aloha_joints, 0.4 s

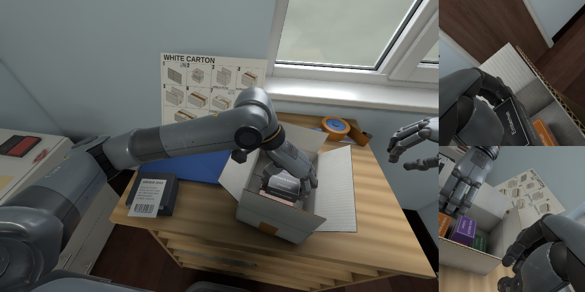R joints -5 61 35 126 106 -88 -28, 433 -343 242, 11 15 -98, 54 82 18, 14, tips 17 32 123, 25 61 125, 6 62 124, -14 62 121. L joints 56 34 -52 123 82 -74 -14, 382 -107 151, -2 -3 -100, 23 97 -3, 70, tips 17 -4 124, 28 -91 125, 6 -91 124, -17 -91 121. Torso joints 656. Base. Camera 128 13 559, 66 11 -74, 16 -99 0
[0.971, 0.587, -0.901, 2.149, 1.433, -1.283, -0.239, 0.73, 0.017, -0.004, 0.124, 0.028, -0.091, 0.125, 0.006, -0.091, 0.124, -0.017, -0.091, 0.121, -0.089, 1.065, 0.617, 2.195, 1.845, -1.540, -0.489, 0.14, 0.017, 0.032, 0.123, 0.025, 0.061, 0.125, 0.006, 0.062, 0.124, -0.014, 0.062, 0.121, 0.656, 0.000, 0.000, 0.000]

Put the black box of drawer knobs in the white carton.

[0.876, 0.586, -1.005, 2.118, 1.322, -1.195, -0.312, 0.58, 0.018, -0.031, 0.122, 0.027, -0.075, 0.125, 0.006, -0.081, 0.124, -0.016, -0.087, 0.121, -0.090, 1.064, 0.617, 2.195, 1.845, -1.540, -0.489, 0.14, 0.017, 0.031, 0.124, 0.025, 0.061, 0.125, 0.006, 0.062, 0.125, -0.014, 0.062, 0.121, 0.656, 0.000, 0.000, 0.000]
